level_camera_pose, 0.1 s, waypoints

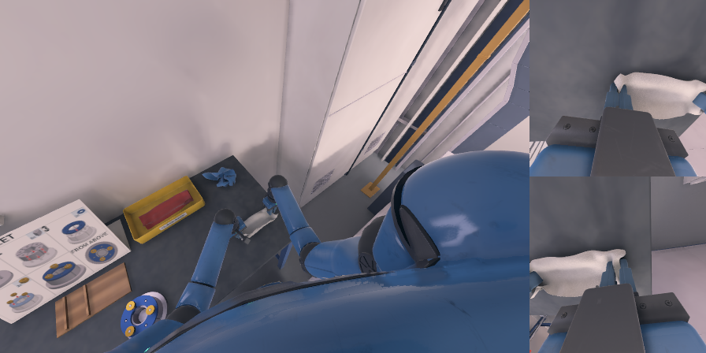R 31 873 417, -10 99 -7, 80 12 59, 12. L -121 874 300, 11 99 9, 79 -14 60, 4. Base. Camera 888, 0 81 58, 100 0 0
R508718354490599493580512559012 L470719325511599509579486560004 B500500500

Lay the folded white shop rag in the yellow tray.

R506710354490599492580512559003 L468711325510599507579488560003 B499500500
